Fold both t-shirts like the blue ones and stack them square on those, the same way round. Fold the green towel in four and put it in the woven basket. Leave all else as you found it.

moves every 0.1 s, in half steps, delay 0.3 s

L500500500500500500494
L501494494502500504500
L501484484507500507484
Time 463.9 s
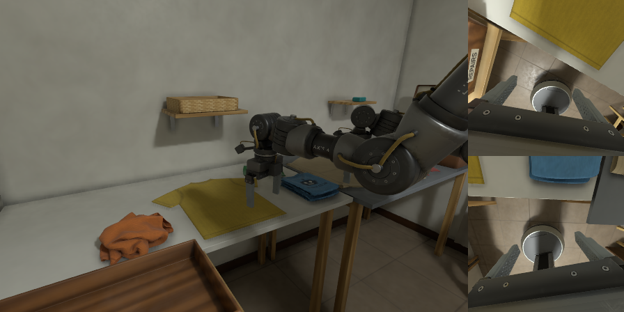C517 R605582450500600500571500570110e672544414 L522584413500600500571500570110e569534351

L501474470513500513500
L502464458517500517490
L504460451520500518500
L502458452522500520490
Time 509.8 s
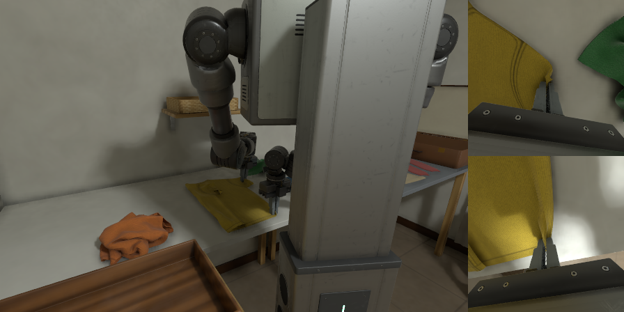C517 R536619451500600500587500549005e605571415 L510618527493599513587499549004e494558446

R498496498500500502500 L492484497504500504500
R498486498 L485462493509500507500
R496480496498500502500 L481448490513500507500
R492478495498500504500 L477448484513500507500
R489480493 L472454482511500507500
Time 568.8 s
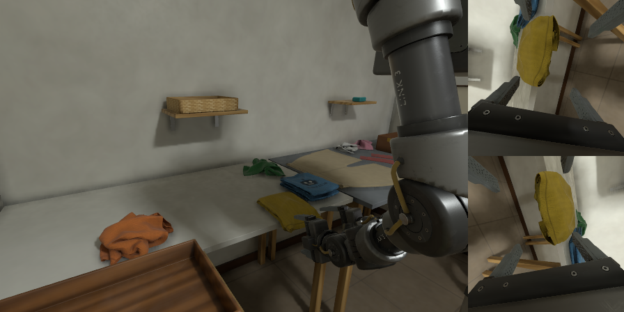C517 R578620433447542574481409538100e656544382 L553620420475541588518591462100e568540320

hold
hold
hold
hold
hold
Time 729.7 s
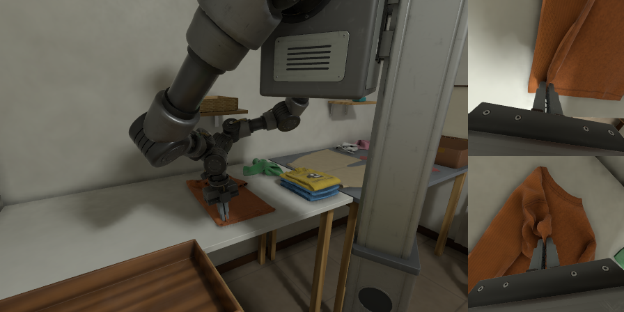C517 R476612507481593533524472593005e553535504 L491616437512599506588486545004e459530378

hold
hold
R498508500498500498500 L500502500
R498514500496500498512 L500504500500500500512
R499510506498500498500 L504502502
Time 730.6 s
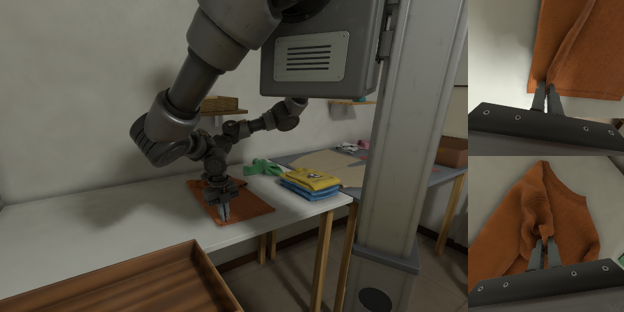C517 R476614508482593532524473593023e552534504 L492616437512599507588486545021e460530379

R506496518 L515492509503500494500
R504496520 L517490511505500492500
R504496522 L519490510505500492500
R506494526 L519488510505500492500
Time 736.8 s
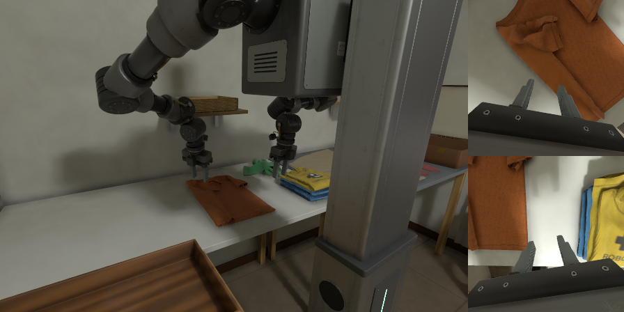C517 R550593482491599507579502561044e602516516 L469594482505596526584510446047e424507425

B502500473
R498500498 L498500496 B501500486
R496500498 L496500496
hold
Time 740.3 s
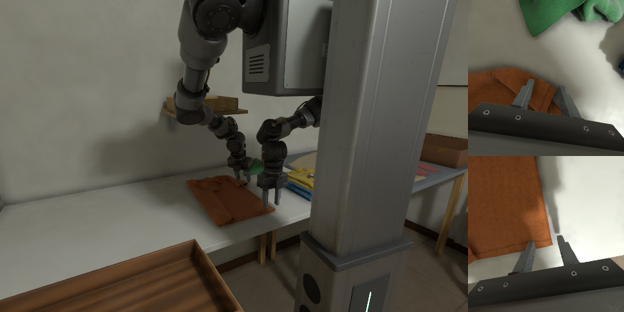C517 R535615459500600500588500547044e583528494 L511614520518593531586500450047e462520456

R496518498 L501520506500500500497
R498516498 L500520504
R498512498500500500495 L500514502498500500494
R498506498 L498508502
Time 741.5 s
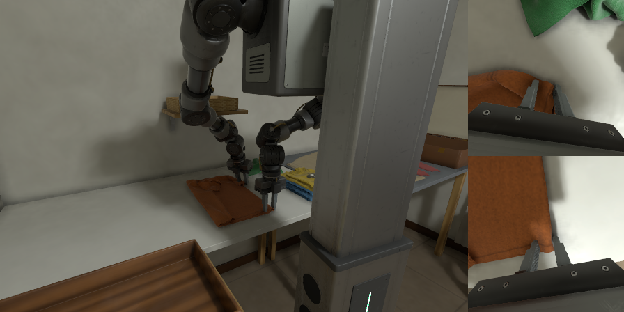C517 R533619458500600500588501547024e581530491 L510617522518593531586500450024e466521456

R496506498500500498496 L494508501498500500496
R496506498 L492508503
R496506498500500498496 L494508503498500498495
R496506498 L492508503
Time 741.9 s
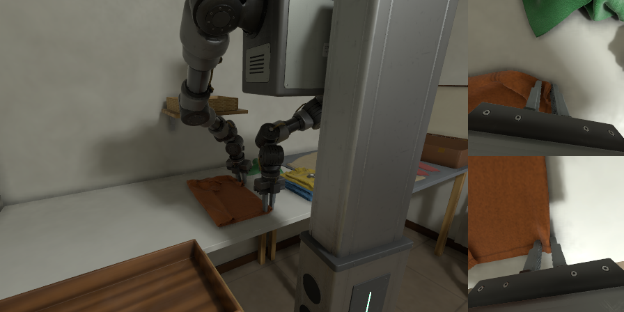C517 R532619457500600500588500547015e581530491 L509617523518593532586501450015e466521456

R496506498500500500497 L492508501500500500496
R496506498 L492508503
R496506498500500500495 L492508503
R494506497 L490508503
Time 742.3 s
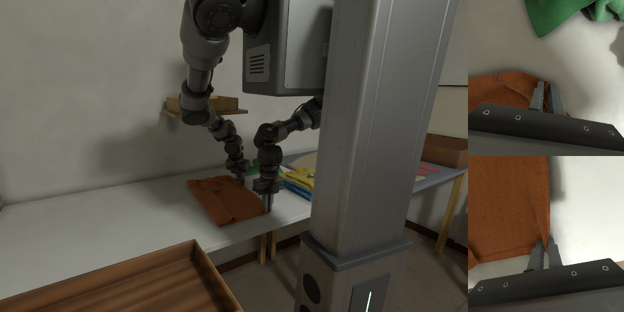C517 R531619457500600500588500547005e579530490 L508617523518593531586500450006e466521457

hold
R496506498 L492508501
hold
hold
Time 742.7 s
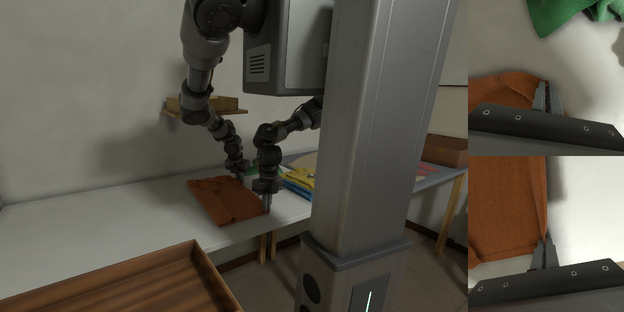C517 R530619456500600500588500547003e579530490 L508617524518593531586500450006e465521457

hold
hold
R500502500 L496498500502496502500
R500498500 L496484498508490505500
R498492498 L496466498513486507500
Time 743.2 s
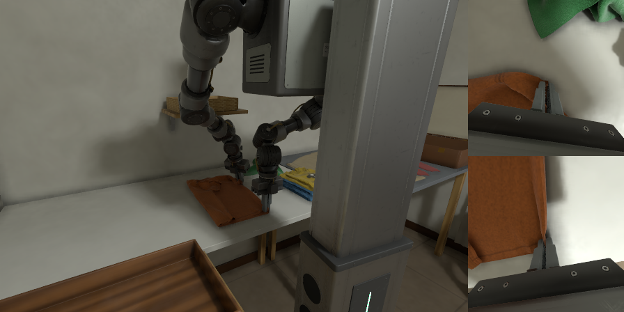C517 R530619456500600500588500547003e579530489 L507617524518593531586500450006e465521457

R496486496 L496452496515484507495e457494486
R494484495502498504500 L496446494517482507500e459492487
R494484495503496506500 L493446493517480507500
R494486497501494508500 L487448493514478505500
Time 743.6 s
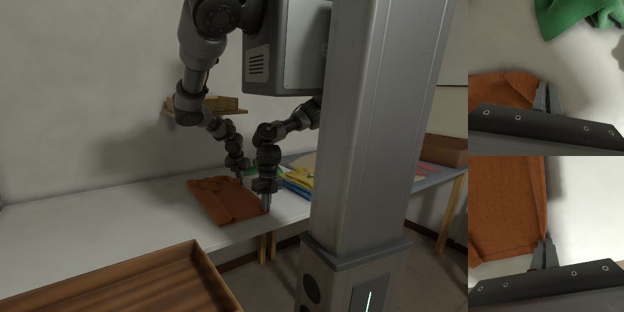C517 R530617456500600500588500547003e578530490 L506611523511591539590507458004e459521454

R492488497501496506500e501492508 L484450495512476503500
R490488495501496506500e497492506 L477452494510474501500
R487488493501496506500 L471456492510472501500
R489490491501496506500 L465464489508472499500
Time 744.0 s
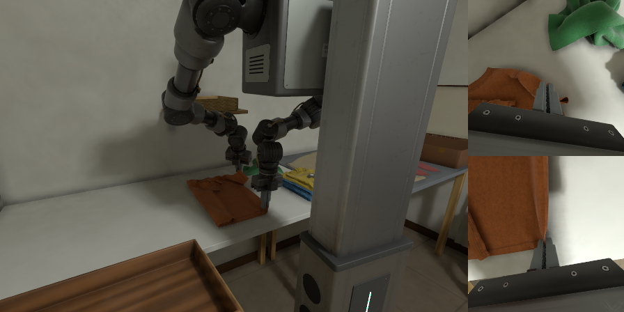C517 R528614455495600501587504550003e579529491 L504601522501587550595514473003e452520451

R489492491501498506500 L463472487508472499500
R487494491501498506500 L458478483506472497500
R485494493499498506500 L454482482506472497500e478508474
R487496493499498506500 L460490483504478496500e480504478
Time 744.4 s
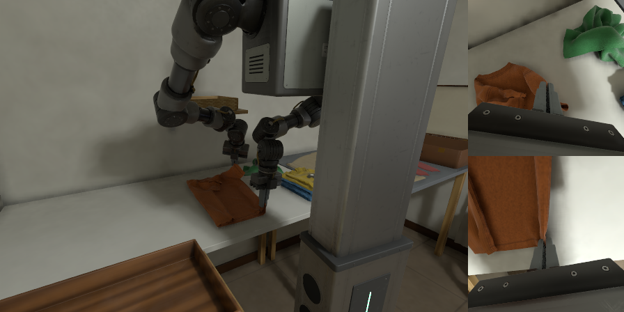C517 R526612454491600501585507552003e578528491 L498593520492584554599515493003e447522446

R492498495500498504500 L471494488504486498500
L485498493502492500500
L496500498500496500500
hold
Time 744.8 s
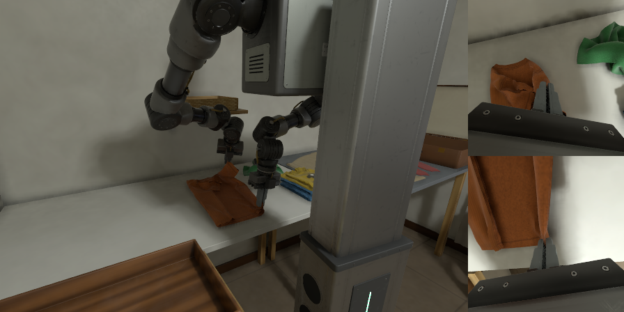C517 R523611452488599501584510553003e578528491 L490590517485582555599512508003e443523442

hold
hold
L500500498
hold
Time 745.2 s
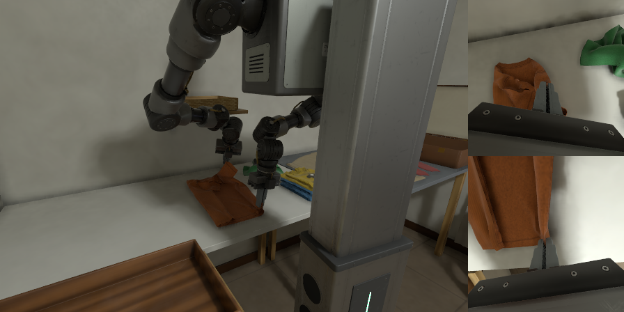C517 R523611452487599501584510553003e578528491 L489590516484582555599512510003e443523441

hold
hold
hold
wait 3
R500500500
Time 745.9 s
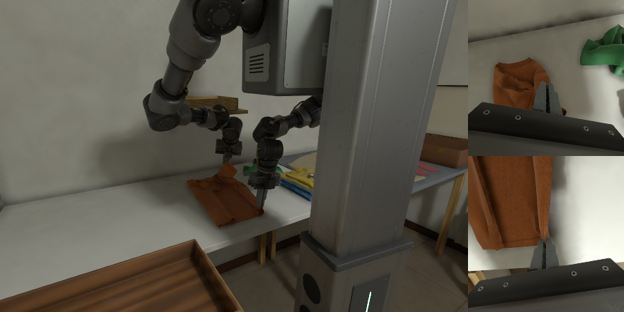C517 R523611452488599501584510553003e578529491 L489590516484582555599512510003e443523441

hold
L498498500
R498500498 L490492497500496500500
R496500496498498502500 L479488492502492498500
R492500495498498504500 L469484487502488498500
R492500495498500504500 L460484483504486498500
R490502495498500504500 L458490481502484496500
R490502495496500504500e509512493 L456500482502484496500e476500476
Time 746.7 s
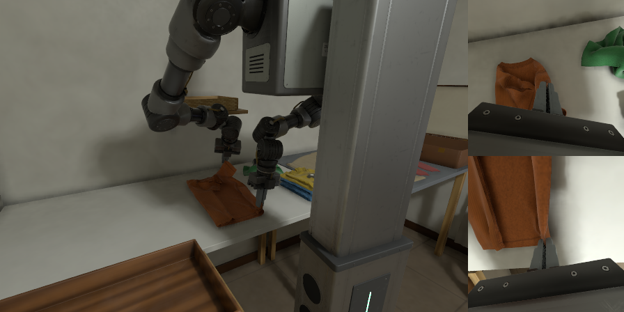C517 R523611452487599500584511553003e578529491 L486588515483582555598511513003e441524439

R492502495496500504500e515516491 L456510482500486496500
R492504495496502504500e515516489 L458518481500486496500
R492504495498502504500 L460522481500484496500
R492504495498502504500 L460526481500484496500
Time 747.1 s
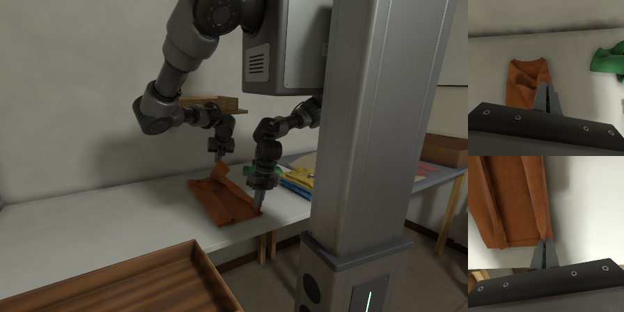C517 R520612451484599498584514553003e580531490 L478587512479582554597509524003e436524433

R492504495 L464528483499484494500
R492506495496502502500 L465530485499484494500
R492506495 L469534487497484494500
R494506497496502502500 L473538488498484496500
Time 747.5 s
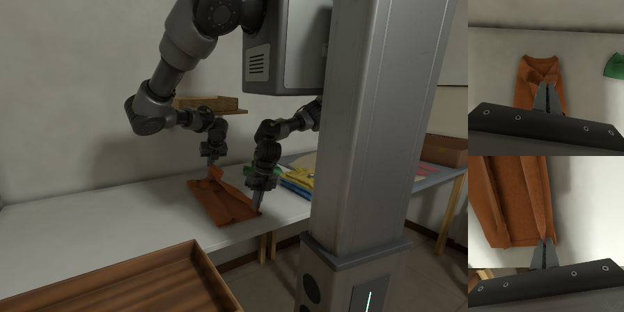C517 R519612450482598497584517552003e581532488 L469592508477583551594506534003e432524428

R494506495 L475540490497484494500
R494508497496502500500 L477542490499484494500
R494510497496502500500 L481544490497484490500e504506496
R494508497496502500500 L485542491497486490500
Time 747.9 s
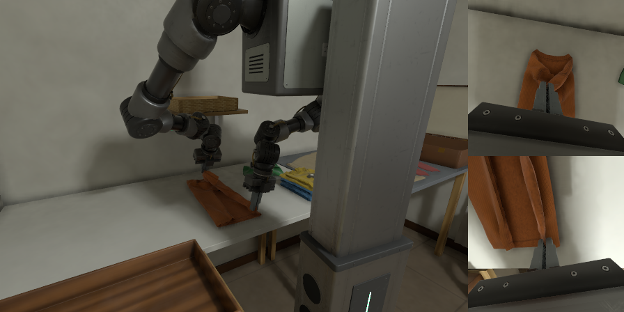C517 R517614449481598495584519550003e581533488 L463599505474584547590503544003e432526426

R496506496496502500500 L490534495497490492500
R498504498 L494526497499492494500
L498512498500496496500
hold
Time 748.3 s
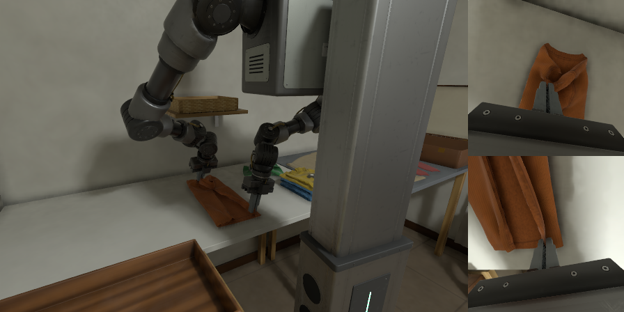C517 R516615448481598493585520549003e581533487 L459608503475587543585498553003e433528425

hold
hold
L504500502
L508500503498502500500
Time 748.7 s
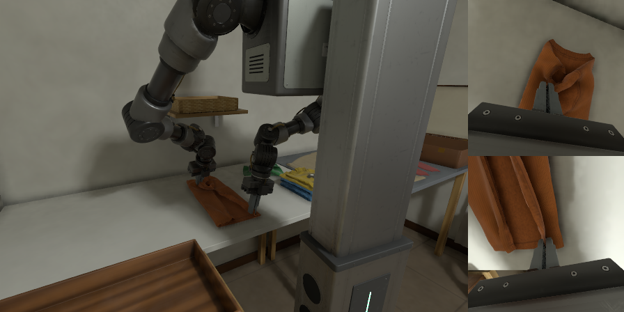C517 R516616448481598493585521548003e581533487 L459610503476587542583497555003e434528424

L512500505
L515502507498504500500
L517504507496504500500
L517504507496504500500
L517504507496504500500
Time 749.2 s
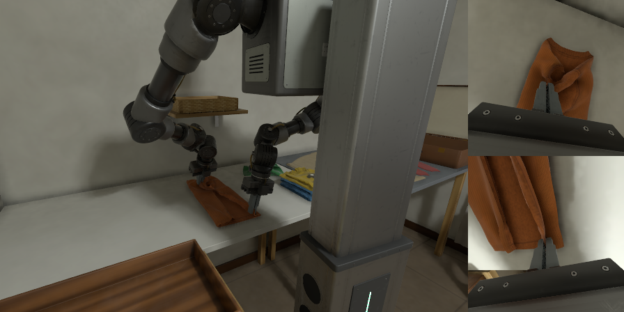C517 R516616448481598493585521548003e581533487 L461610504476588541584497554003e435529426

L515506507496504502500
L512508505
L510506503498502500500
hold
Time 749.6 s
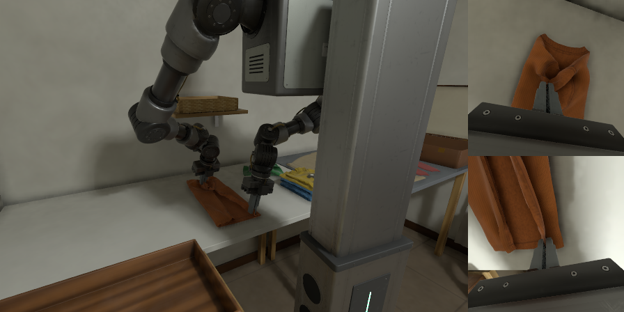C517 R516616448481598493585521548003e581533487 L464611505477589540586499551003e438529428

hold
hold
L500500500
L504492502502502502500
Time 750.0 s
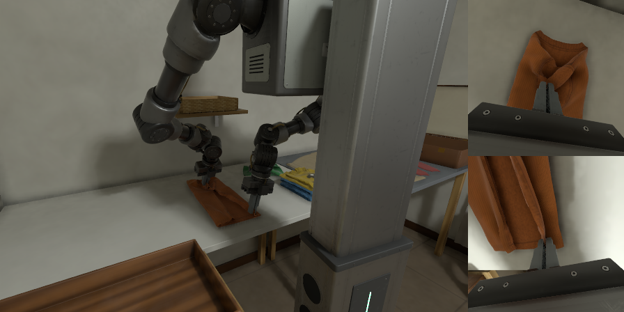C517 R516616448481598493585521548003e581533487 L465612506477589539586500550003e439530429

L508474503504506506500
L517456507507510509500
L527444512507514513500e493484515
L540440517507520513500e498484522
L550442522507524509500e502486524
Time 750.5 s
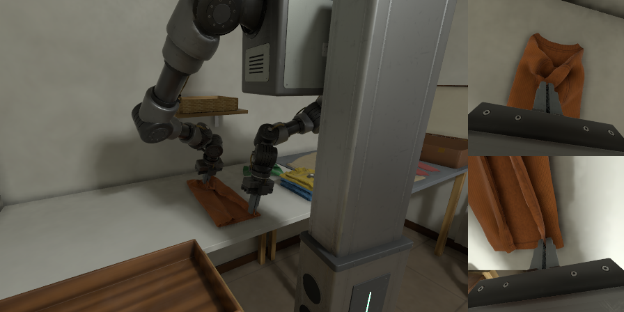C517 R516616448481598493585521548003e581533487 L467608506476587542588502547003e438529429

L556450523504526506500e506488526
R500500500 L561462527504528504500
L567474530502528504500
L571490530503528506500
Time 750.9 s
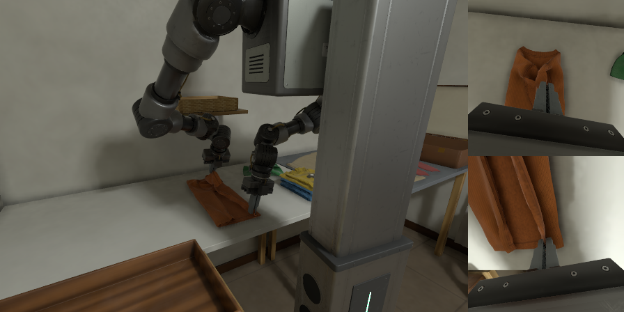C517 R516616448481598493585521548003e581533487 L476596510477583550594506533003e438526434

L571500530501528506500
L571508530501530506500e536486545
L561512527500524502500e531486539
L544516520500516500500
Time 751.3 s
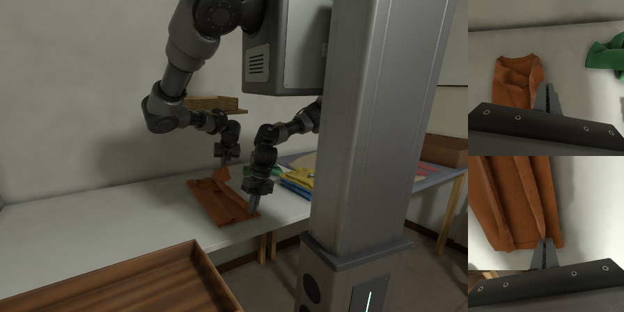C517 R516616448481598493585520548003e581533487 L490593517484582555599510514003e444524441

L519510508
L492496495500498498500
L471484486500488498500
L454480480500482500500
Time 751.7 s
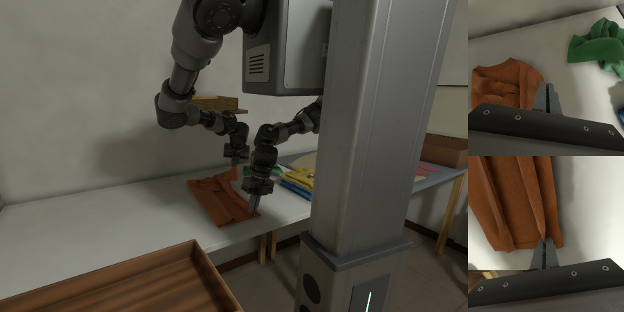C517 R516616448481598493585521548003e581533487 L499596521490582556599511502003e449522447

L444484477500478500500
L440494475500476496500e471508466
L439504473499474494500e473508466
L440510475499472494500e475508466
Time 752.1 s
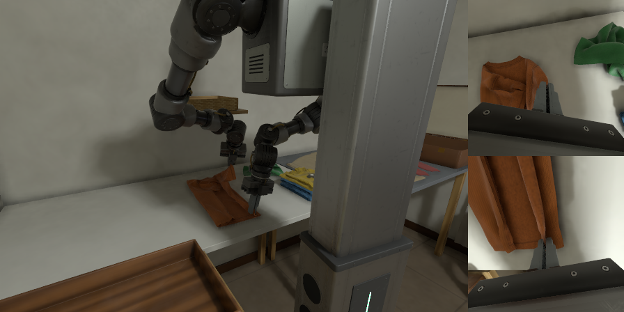C517 R516616448481598493585521548003e581533487 L491592517485582555599510512003e444524442

L442518475499474494500
L446526477498476496500
L448536478498476496500
L454542480496476494500
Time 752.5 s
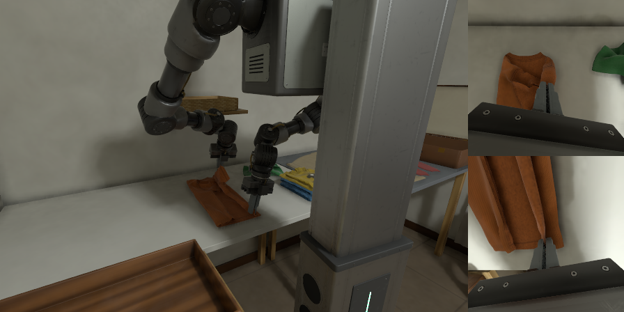C517 R516616448481598493585521548003e581533487 L479594512479583551595506530003e439525435

L458550481495480492500
L465554485493486491500e497506490
L473550488493490491500
L483538491495492492500
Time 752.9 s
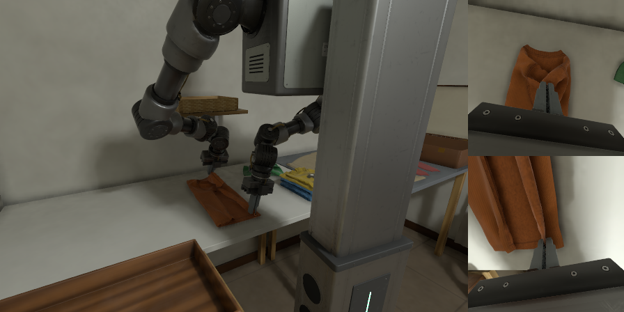C517 R516616448481598493585521548003e581533487 L469603508474585545589503545003e438528430

L492524495
L498512496
hold
hold
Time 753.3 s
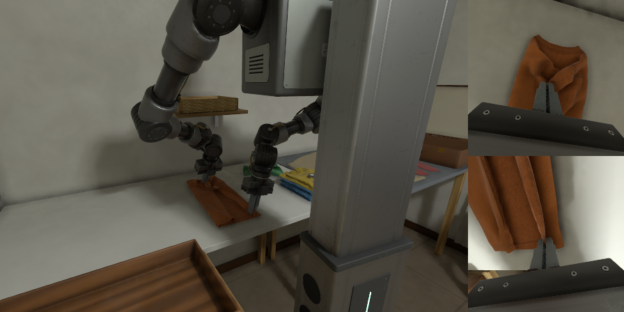C517 R516616448481598493585521548003e581533487 L465611506476588541587500550003e438529429

hold
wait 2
L500500500498498498500
L498504498
R500502498500500500513 L494510497498500498513
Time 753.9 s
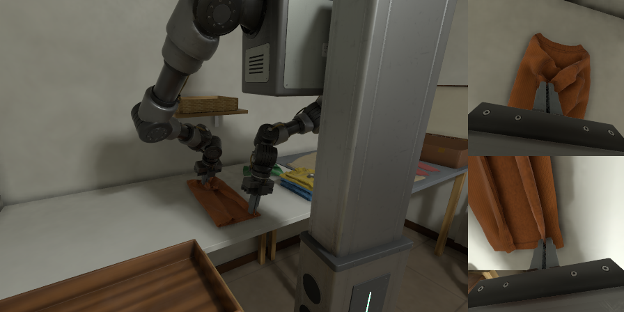C517 R516616448481598493585521548003e581533487 L465612506476588541587500550003e438529429

R496502496 L489510493
R489498493500500502529 L485504493498500500529
R485494491498500502500 L485500491
R483494491498500504517 L483498491500500500526
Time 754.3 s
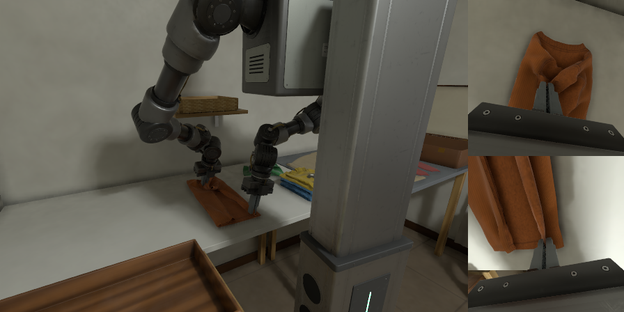C517 R515616448481598493585520548013e581534486 L464613505477589540587500550006e438529428

R483494491498500504500 L483500489
R485492491498500504500 L481500490
R483490491497500506500 L481500488
R481492490495500508500 L477498486
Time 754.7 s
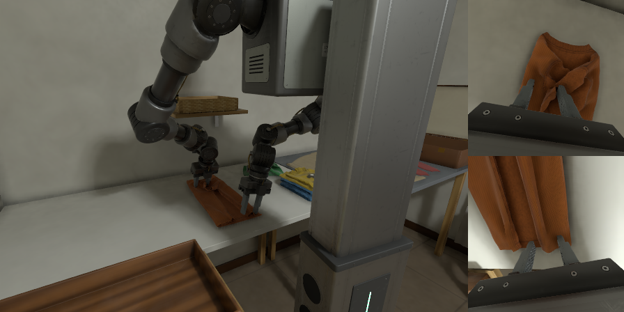C517 R512615446478597492585523548044e579534485 L461613503477589539587500550047e436529427

R481492490495500508500 L470498482e477488486
R479488488495500508503 L468496481
R481480490497500506500 L472486482502500500500
R489474491497500506500e497492508 L483474485504500502500
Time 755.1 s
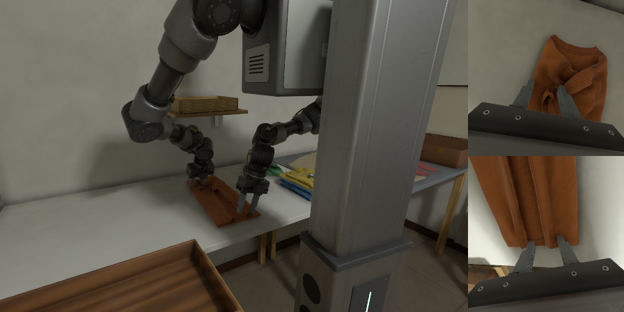C517 R509614444474596489584528547044e580534485 L456613501477589539587500550047e432527424

R502466500 L495458486
R515464509 L507452487504500502500
R513474509 L509464491502500502500
R506490503
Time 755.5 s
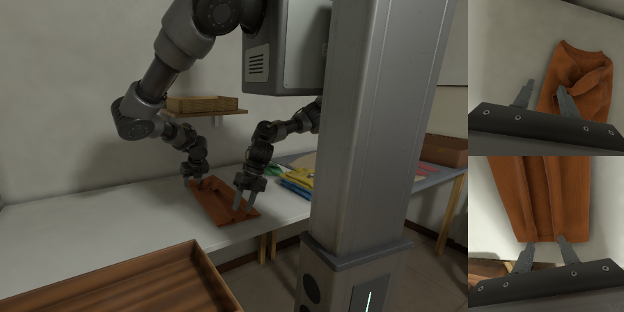C517 R506608442470594487582533546047e580533487 L452608497476588541587500550047e427525419

hold
hold
hold
R506500503502494500500 L505498494498506502500
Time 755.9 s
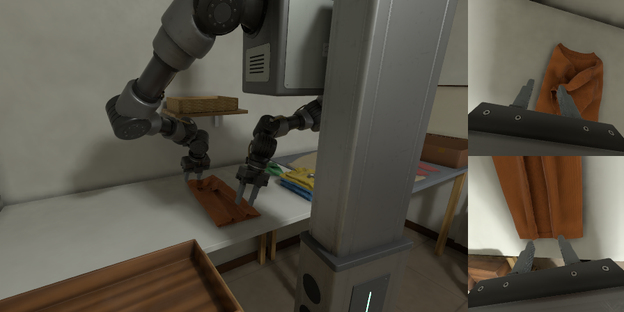C517 R508605443470594487582533546047e581532488 L453603496476588542587500550047e426524418

R511502507504488500500 L511496485496514504500
R515502511506480499500 L516494477492524505500
R519502510508476499500 L520492472491530507500e486486499
R521502512508474499500 L524492470491534507500e486484501
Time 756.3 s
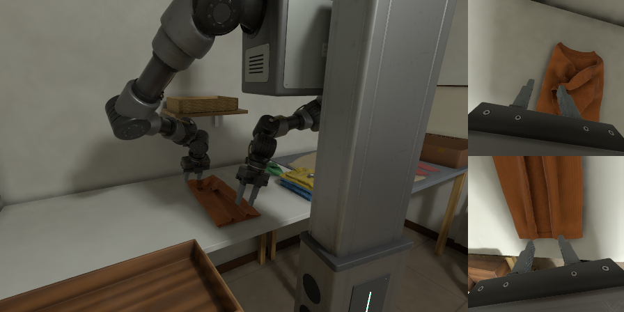C517 R509605444470595487580532550047e581531489 L454603495476588542589502546047e425524418

R521502514508474499500 L524494470491534507500e488486501
R521502514508474499500 L522494472491532507500
R521504512508474499500 L522496474491532507500
R521504514508474499500 L522496476491532507500
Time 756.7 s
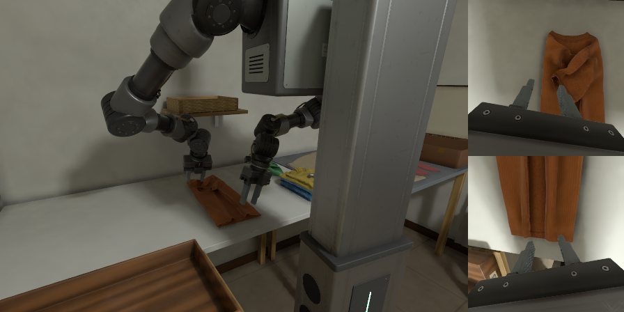C517 R513606447473595487570529565047e582529492 L458602489482589541597509524047e423521417

R521502514508474501500 L520498476491534507500
R521502514508474501500e504484518 L520500478492534505500
R521502512508474499500 L520500478492534503500
R521502514508474499500 L522500480492534501500
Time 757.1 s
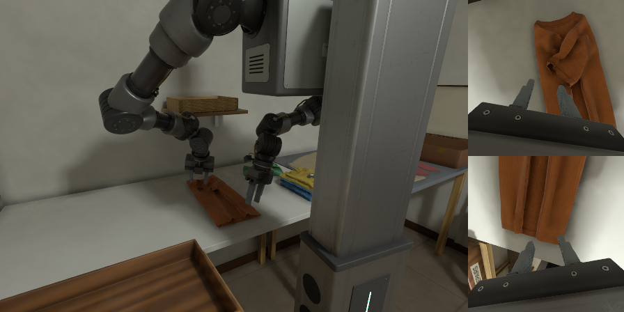C517 R517606450476596488557524579047e583527496 L463601484486591539599514501047e421520417

R521504512508474499500 L522500480494534501503
R521504514508474499500 L523502482494534501500e493486507
R521504514508474499503 L523500484494534503500
R521502514508474499500 L523500484492534503500
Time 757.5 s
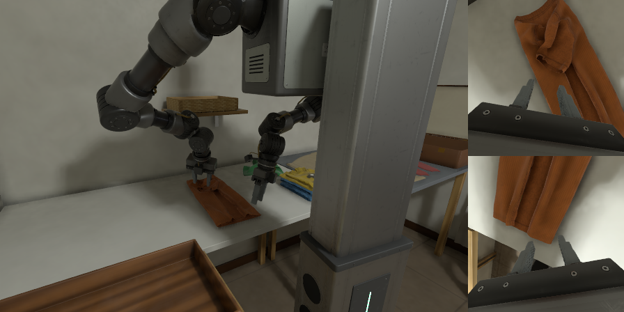C517 R521607452478597489541520589047e584524499 L467601479494593537596515476047e420518417

R521502514508474499500 L525500484492534501500
R521502514508474499500 L525500486492534501500
R521504512508474499500 L525502486494534501500
R521504512508474499500e503484514 L525502488494536501500
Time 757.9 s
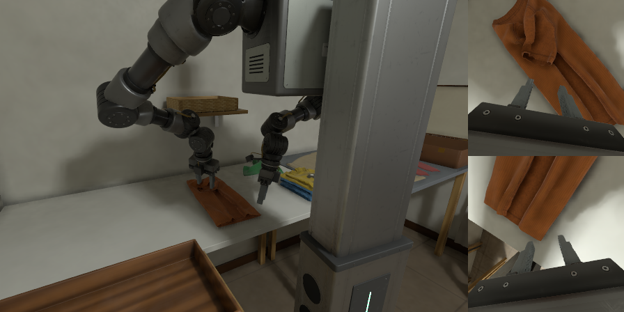C517 R526608455480598491524514596050e585521501 L472601476501594533587515453050e419516419

R521502514508474501500e503484514 L523502488494534503500
R521502514508474501500 L523502490492534503500
R521502514508474499500 L525504490492534503500
R521502514508476499500 L526504494492534501500
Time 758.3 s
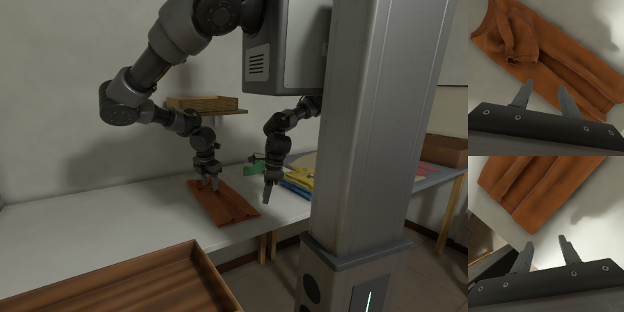C517 R530608458481598493505509599050e586519504 L477601474508596528573513433050e420515422

R521502512508476499500 L524504494494532501500
R517502509506480499500 L518504496494526501500
R511502507504486500500 L514502497496520500500
R506502505502492500500
